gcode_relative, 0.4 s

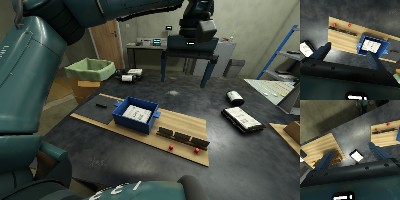R 327 -384 479, 0 0 -100, 0 100 0, 110. L 416 25 357, 0 0 -100, 0 100 0, 110. Base. Head 19 38. Camera 111 28 503, 75 26 -61, 32 -95 0

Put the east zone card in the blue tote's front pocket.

T2 G91 G1 X3.1 Y-9.0 Z-35.7 A-0.1 B-0.1 C14.3 S70.0
